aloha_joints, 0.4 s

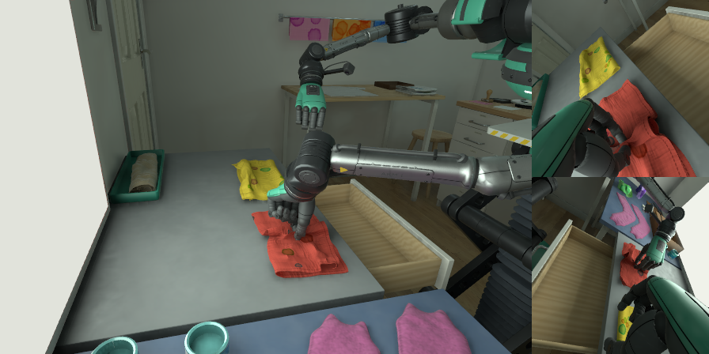R joints 50 89 -60 106 -59 57 108, 404 -340 853, 0 0 -100, 28 96 0, 26, tips 15 18 124, 15 75 125, 6 44 74, -10 40 66, -22 39 59. L joints 56 1 -49 51 67 -68 -63, 538 -72 737, 0 1 -100, 1 100 1, 0, tips 16 -38 120, 17 -55 121, 7 -43 70, -10 -40 62, -21 -39 56. Torso joints 237. Base. Camera 731 447 1089, -22 -89 -39, -97 23 2
[0.973, 0.022, -0.860, 0.887, 1.177, -1.186, -1.101, 0.00, 0.016, -0.038, 0.120, 0.017, -0.055, 0.121, 0.007, -0.043, 0.070, -0.010, -0.040, 0.062, -0.021, -0.039, 0.056, 0.877, 1.547, -1.039, 1.849, -1.036, 0.999, 1.888, 0.27, 0.015, 0.018, 0.124, 0.015, 0.075, 0.125, 0.006, 0.044, 0.074, -0.010, 0.040, 0.066, -0.022, 0.039, 0.059, 0.237, 0.000, 0.000, 0.000]

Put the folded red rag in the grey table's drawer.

[0.973, 0.017, -0.860, 0.872, 1.177, -1.181, -1.109, 0.00, 0.015, -0.036, 0.123, 0.016, -0.058, 0.124, 0.007, -0.043, 0.066, -0.010, -0.040, 0.058, -0.021, -0.040, 0.053, 0.877, 1.544, -1.039, 1.845, -1.038, 1.001, 1.888, 0.27, 0.015, 0.018, 0.124, 0.015, 0.076, 0.125, 0.006, 0.044, 0.074, -0.010, 0.040, 0.066, -0.021, 0.040, 0.059, 0.237, 0.000, 0.000, 0.000]
